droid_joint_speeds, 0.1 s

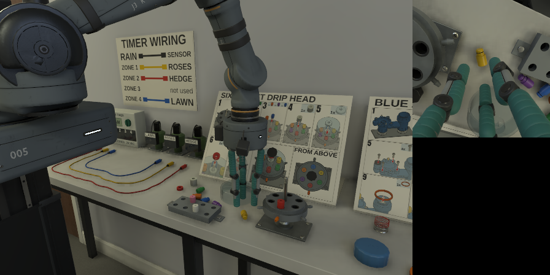R joints -1 -68 55 100 -8 30 -93, 357 357 47, 0 -1 -100, -43 -90 1, 33. Torso joints 824. Base. Camera 614 -211 388, -52 81 -28, 85 53 -4

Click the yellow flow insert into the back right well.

[0.05, -0.07, 0.09, 0.03, 0.00, -0.18, 0.15, 0.74, -0.001, 0.000, 0.000, 0.00]
